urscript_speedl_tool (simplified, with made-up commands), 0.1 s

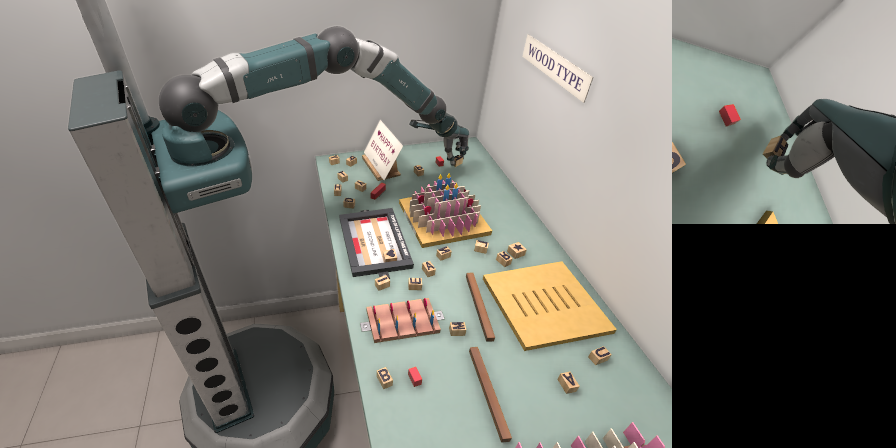R 344 755 1152, 13 99 -11, 79 -4 62, 15, tips 15 26 124, 15 67 125, 7 44 64. Base. Camera 824, -4 66 75, 100 5 0

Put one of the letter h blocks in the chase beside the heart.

speedl(in_tool([-0.024, -0.007, -0.092, 0.02, -0.02, 0.09]), a=5)
rq_move(254)
set_thumb([0.000, 0.000, 0.000])
set_index([0.000, 0.000, 0.000])
set_middle([0.000, 0.000, 0.000])
set_base([0.000, 0.000, 0.00])
